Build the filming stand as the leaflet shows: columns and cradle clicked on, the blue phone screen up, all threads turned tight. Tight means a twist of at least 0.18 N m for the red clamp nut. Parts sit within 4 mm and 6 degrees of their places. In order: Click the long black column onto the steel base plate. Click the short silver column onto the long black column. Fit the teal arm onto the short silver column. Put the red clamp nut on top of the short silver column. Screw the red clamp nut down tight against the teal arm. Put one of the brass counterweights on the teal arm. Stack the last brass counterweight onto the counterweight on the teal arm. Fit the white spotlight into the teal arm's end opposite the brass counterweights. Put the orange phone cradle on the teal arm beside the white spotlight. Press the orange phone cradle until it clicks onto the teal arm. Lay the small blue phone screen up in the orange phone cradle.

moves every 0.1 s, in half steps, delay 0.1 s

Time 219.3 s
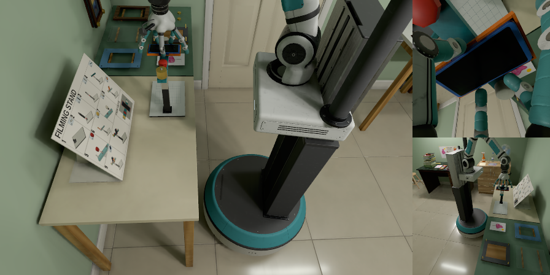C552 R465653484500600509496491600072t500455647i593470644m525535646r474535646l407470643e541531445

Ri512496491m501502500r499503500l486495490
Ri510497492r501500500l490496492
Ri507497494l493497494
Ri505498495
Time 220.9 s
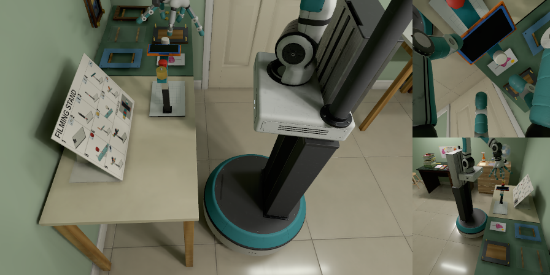C552 R474626479474596513498486599079t500453647i608465634m528538646r472539646l387463629e575523431

R516468493505500508500
R510478495
R504490500
hold
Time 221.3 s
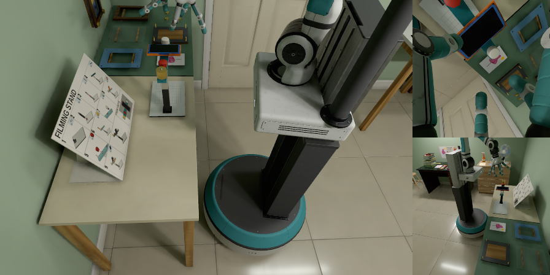C552 R477620478469594515499483599079t500453647i608465634m528538646r472539646l387463629e581523428

R500500502
hold
hold
hold
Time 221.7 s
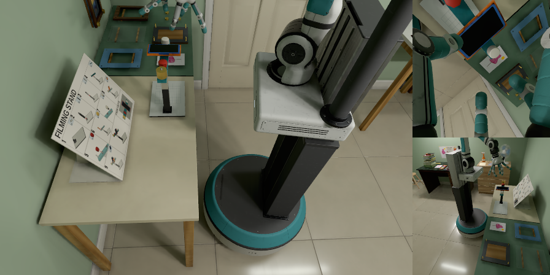C552 R476620478469594515499483599079t500453647i608465634m528538646r472539646l387463629e581523428

hold
hold
hold
hold
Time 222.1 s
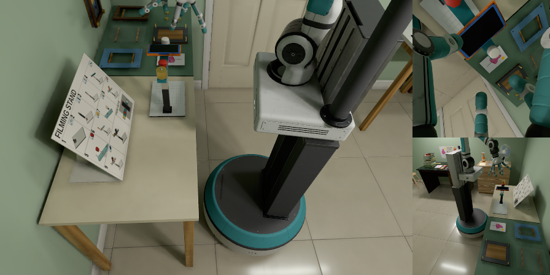C552 R476620478469594515499483599079t500453647i608465634m528538646r472539646l387463629e581523428

hold
hold
hold
hold
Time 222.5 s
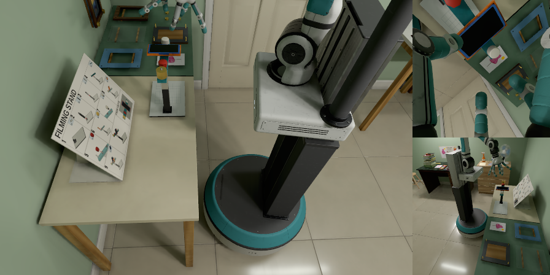C552 R476620478469594515499483599079t500453647i608465634m528538646r472539646l387463629e581523428

done
